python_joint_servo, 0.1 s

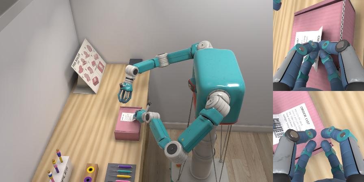R joints 62 23 -45 74 69 -66 119, 585 -11 1001, 27 56 -78, 40 -81 -44, 16, tips 0 -14 123, 15 0 123, 0 15 123, -15 0 123. L joints 44 46 -61 111 34 -37 117, 489 67 948, 53 -63 -56, -79 -61 -6, 2, tips 0 9 122, 4 0 122, 0 -7 123, -6 0 123. Torso joints 514. Base. Camera 312 1301 2196, 10 -76 -64, -99 -9 -5
right.servo_j([1.083, 0.410, -0.787, 1.289, 1.201, -1.143, 2.081])
right.gripper.move(0.016)
right.move_thumb(0.000, -0.014, 0.123)
right.move_index(0.015, 0.000, 0.123)
right.move_middle(0.000, 0.015, 0.123)
right.move_ring(-0.015, 0.000, 0.123)
left.servo_j([0.773, 0.802, -1.066, 1.946, 0.600, -0.653, 2.041])
left.gripper.move(0.002)
left.move_thumb(0.000, 0.009, 0.122)
left.move_index(0.004, 0.000, 0.122)
left.move_middle(0.000, -0.007, 0.123)
left.move_ring(-0.006, 0.000, 0.123)
torso.move(0.514)
base.move(0.000, 0.000, 0.000)

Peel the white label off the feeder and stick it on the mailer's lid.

right.servo_j([1.132, 0.288, -0.813, 1.168, 1.150, -1.107, 2.103])
right.move_index(0.014, 0.000, 0.123)
left.servo_j([0.772, 0.799, -1.070, 1.940, 0.604, -0.654, 2.042])
left.gripper.move(0.000)
left.move_thumb(0.000, -0.004, 0.114)
left.move_index(-0.024, 0.000, 0.098)
left.move_middle(0.000, 0.023, 0.098)
left.move_ring(0.026, -0.004, 0.094)
